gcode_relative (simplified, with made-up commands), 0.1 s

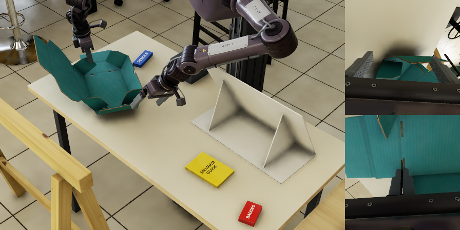R 543 -88 77, -13 1 -99, -1 100 1, 2. L 406 280 97, 47 -32 -82, 87 35 36, 110. Base. Camera 747 1657 1240, -23 -73 -65, -95 30 0

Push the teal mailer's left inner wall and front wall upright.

T1 G91 G1 X0.0 Y0.0 Z0.0 A0.0 B0.0 C0.0 S0.0
T2 G91 G1 X0.2 Y-8.4 Z-13.9
